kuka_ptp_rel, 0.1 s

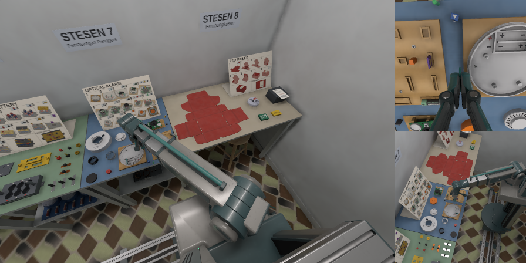R joints -31 86 72 60 -1 -86 -149, 557 303 73, 1 -1 -100, 0 100 -1, 1. Torso joints 630. Base. Camera 23 144 830, 55 -21 -81, -35 -94 0

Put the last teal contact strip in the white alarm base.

PTP_REL {A1 -1.83, A2 -0.11, A3 0.1, A4 0.2, A5 0.00, A6 0.11, A7 1.83}
GRIP(0.0)
